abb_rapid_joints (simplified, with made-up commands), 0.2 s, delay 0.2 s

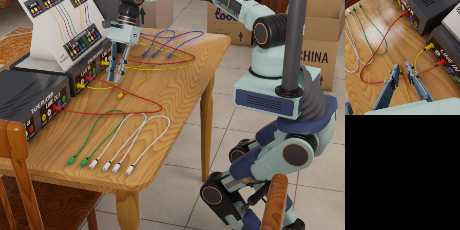R joints 33 79 96 104 -71 69 -15, 494 277 836, 3 42 -91, 100 -7 0, 21. Torso joints 213. Base. Camera -494 1634 1571, 43 -77 -47, -88 -48 -1
MoveAbsJ [32.9,78.6,96.3,103.8,-71.3,68.9,-15.0], v10, fine, tool0;
g_MoveTo 21.0;
Set_torso [212.6];
Set_base [0.0,0.0,0.0];

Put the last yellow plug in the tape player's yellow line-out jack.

MoveAbsJ [32.9,81.9,96.6,103.5,-69.6,72.2,-27.0], v80, fine, tool0;
Set_base [-0.1,0.0,0.0];
